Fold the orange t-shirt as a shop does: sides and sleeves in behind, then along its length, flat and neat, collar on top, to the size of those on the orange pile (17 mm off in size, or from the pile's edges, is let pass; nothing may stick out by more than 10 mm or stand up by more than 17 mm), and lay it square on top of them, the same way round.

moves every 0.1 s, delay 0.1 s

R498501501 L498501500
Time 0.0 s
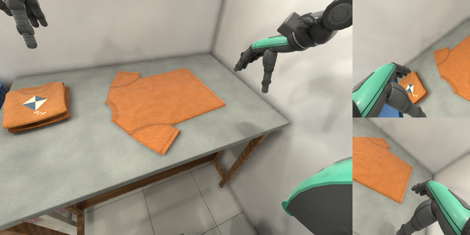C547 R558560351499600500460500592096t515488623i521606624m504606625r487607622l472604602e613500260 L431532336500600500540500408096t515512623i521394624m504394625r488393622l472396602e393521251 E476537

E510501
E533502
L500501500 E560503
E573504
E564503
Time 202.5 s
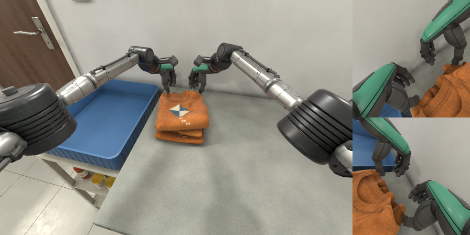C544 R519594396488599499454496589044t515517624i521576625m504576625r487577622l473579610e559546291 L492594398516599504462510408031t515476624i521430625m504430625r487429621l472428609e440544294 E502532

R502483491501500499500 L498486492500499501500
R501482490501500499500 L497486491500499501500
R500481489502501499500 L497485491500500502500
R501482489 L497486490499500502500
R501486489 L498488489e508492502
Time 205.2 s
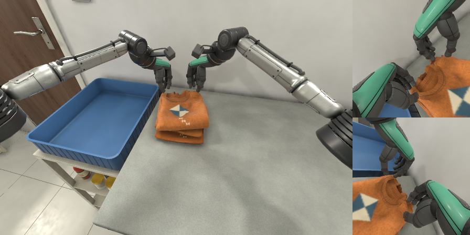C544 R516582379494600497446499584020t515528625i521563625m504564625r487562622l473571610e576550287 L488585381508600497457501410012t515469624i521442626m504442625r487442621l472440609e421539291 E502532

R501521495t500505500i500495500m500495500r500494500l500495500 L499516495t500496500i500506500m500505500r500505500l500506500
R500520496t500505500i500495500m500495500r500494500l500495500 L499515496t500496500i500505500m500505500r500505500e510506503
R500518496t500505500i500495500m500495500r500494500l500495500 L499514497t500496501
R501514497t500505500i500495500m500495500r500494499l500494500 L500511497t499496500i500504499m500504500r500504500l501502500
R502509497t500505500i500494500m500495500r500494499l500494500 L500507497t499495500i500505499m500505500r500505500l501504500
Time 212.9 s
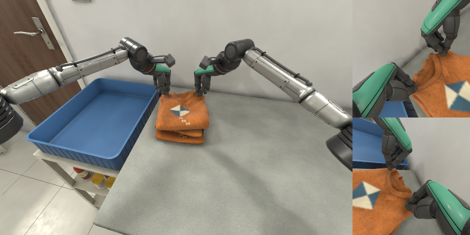C544 R521586377494600496446500584000t514547623i522548625m504551627r487547622l473549609e581551285 L488586379508600496458500409000t513453623i522452625m504452626r487453622l473451609e419538291 E502532

R497482484494501502500 L499482485494499499500t502504501i499499500m500497499r500496500l500498500
R496484478492502502500 L499484480493498499500t501505501i500497501m499496500l500496500
R495487474491502502500 L499487477492498499500t500504500
R495492473492502502500 L499492475491498499500t501489495i500506498m499502499e502495501
R496497473493502502500 L499497475492499500500t501489496i500506498
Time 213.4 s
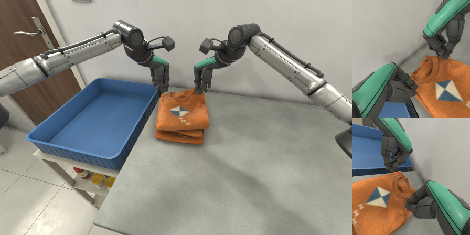C544 R519578366490598483449510585000t514547623i522548625m504551627r487546622l473549609e584550284 L488579369510598483461488409000t514457623i522449626m503449626r487449622l473447609e416535290 E502532

R496499474493501501500 L498499475494499501500t501496499i500502499m500501500
R496500475494501501500 L499501475495499500500t501500500i499501500
R495500475495501500500m502483491e502501499 L498501475495499500500t501499499
R496501476496501500500e503500499 L499501475495500500500t501498499
R497501478496501500500 L499500477496500501500t501497499
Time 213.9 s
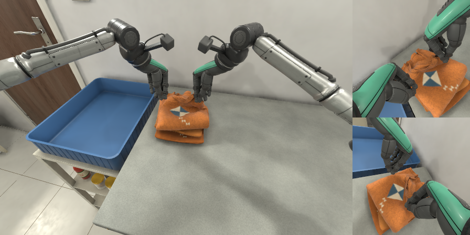C544 R517578353489596474451518585000t513548623i522548625m502551627r487546622l473549609e589551281 L487578356510596474462479410000t514457623i522449626m503449626r487449622l473447609e410534287 E502532

R498501480497501500500 L499500479497500501500i500502499m501501499
R498500482497501500500t508537475 L499500482498500501500
R498500485t508536476 L499501486498500500500m501502499
R499501491 L500501491
hold
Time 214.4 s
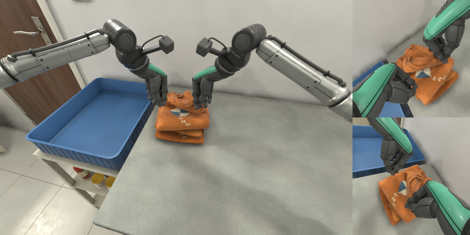C544 R516578345488595470452521585000t513552622i522547624m502552628r487546622l473549609e592552279 L487578348509595471462476411000t514457623i523449626m504449626r487449622l473447609e406534285 E502532

hold
hold
hold
hold
hold
hold
Li499503499
hold
hold
hold
Ri496477487
hold
hold
hold
hold
hold
hold
hold
Li500502499
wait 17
Lt501496499
hold
hold
Li499503499
hold
hold
hold
hold
Lt500497499
hold
hold
R500500502
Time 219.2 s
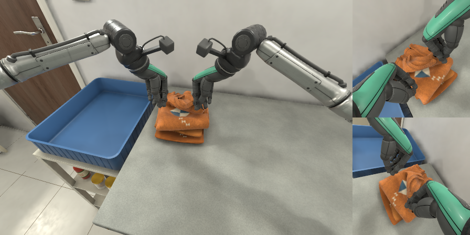C544 R516578345488595470452521585000t513552622i522547625m502552628r487546622l473549609e592552279 L487578348509595470462476411000t514457623i522449626m504449626r487449622l473447609e406534285 E502532

R501500505501500500500
R503500508502499500500
R504501511503499500500
R503501513503499500500
R503501514503499500500
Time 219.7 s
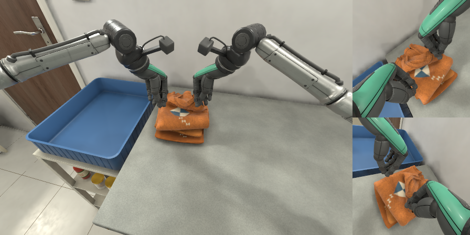C544 R517578351489596473451518585000t513552622i522547625m502552628r487546622l473549609e590551281 L487578348509595470462476411000t514457623i522449626m504449626r487449622l473447609e406534285 E502532

R504501515504499500500
R504502516504499500500
R505502516504499500500
R504502516505499500500
R503502516506499499500
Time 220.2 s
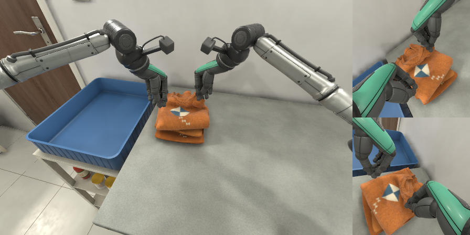C544 R519579360489597479449512585000t513552622i522547625m502552628r487546622l473549609e587551282 L487578348509595470462476411000t514457623i522449626m504449626r487449622l473447609e406534285 E502532

R503503516506499498500 Li499502500
R503504515507498498500
R502506514507498498500
R502507514507499498500 Li500503499
R502507513506499499500
